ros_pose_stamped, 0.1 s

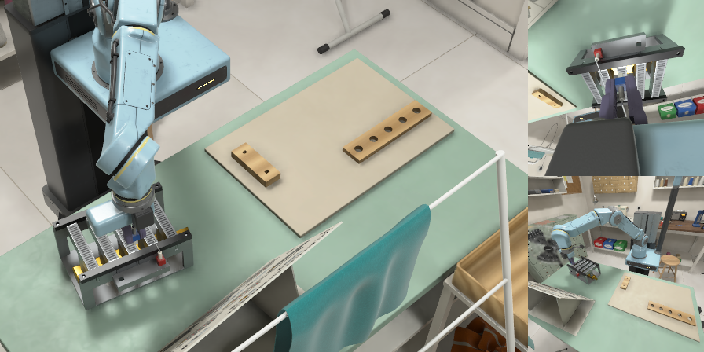R 599 -339 169, 0 0 -100, -18 -98 0, 13. Camera 1408 -803 1369, -48 45 -75, 66 75 3
pose: {position: {x: 0.5988, y: -0.3386, z: 0.1687}, orientation: {x: 0.996, y: -0.092, z: 0.002, w: 0.000}}
gripper: {position: 0.0125}

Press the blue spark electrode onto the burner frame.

pose: {position: {x: 0.6047, y: -0.3736, z: 0.1447}, orientation: {x: 0.995, y: -0.100, z: 0.003, w: 0.002}}
gripper: {position: 0.0000}
